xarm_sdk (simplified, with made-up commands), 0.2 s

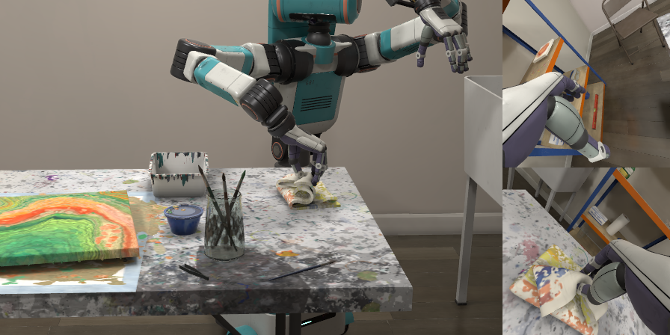R 583 -409 812, 2 5 -100, 38 92 5, 7, tips 15 38 123, 21 61 123, 4 57 124, -13 52 120, -28 54 107. L 638 -67 1047, 0 0 -100, -100 0 0, 93, tips 15 10 122, 21 -103 119, 4 -105 123, -13 -106 119, -28 -102 98. Camera 2002 -1551 1355, -79 55 -27, 57 82 0
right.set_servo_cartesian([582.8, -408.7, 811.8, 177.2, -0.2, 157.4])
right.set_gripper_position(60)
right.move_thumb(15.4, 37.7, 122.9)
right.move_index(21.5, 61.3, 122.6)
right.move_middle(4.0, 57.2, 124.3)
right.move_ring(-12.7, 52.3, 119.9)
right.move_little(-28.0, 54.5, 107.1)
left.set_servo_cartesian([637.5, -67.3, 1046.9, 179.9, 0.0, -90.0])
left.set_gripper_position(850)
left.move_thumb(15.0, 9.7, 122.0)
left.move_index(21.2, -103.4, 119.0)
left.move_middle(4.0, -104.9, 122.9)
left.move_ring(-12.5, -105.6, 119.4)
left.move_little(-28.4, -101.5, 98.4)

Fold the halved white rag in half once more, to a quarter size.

right.set_servo_cartesian([584.1, -404.2, 805.2, 177.0, -0.1, 157.4])
right.set_gripper_position(0)
right.move_thumb(15.1, 41.8, 121.6)
right.move_index(21.3, 59.8, 122.5)
right.move_middle(3.7, 52.6, 122.0)
right.move_ring(-12.7, 52.1, 119.9)
right.move_little(-27.9, 54.4, 107.3)
left.set_servo_cartesian([637.1, -67.5, 1047.2, 179.9, 0.0, -90.0])
